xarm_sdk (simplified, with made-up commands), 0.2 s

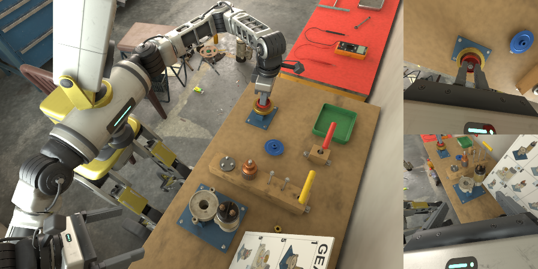R 313 -243 216, 47 67 -58, 88 -40 25, 110. L 418 311 89, 0 1 -100, 11 -99 -1, 17. Base. Camera 559 -257 731, -34 46 -82, 88 46 -11
right.set_servo_cartesian([312.7, -243.4, 216.4, 156.8, -51.0, 84.0])
right.set_gripper_position(850)
left.set_servo_cartesian([417.9, 311.2, 89.2, -179.7, 0.1, 6.1])
left.set_gripper_position(132)
base.move(0.0, 0.0, 0.0)

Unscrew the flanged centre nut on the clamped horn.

right.set_servo_cartesian([312.8, -243.3, 216.4, 156.8, -51.0, 84.0])
left.set_servo_cartesian([418.0, 311.2, 89.1, -179.7, 0.1, -21.4])
base.move(-0.1, 0.0, 0.0)
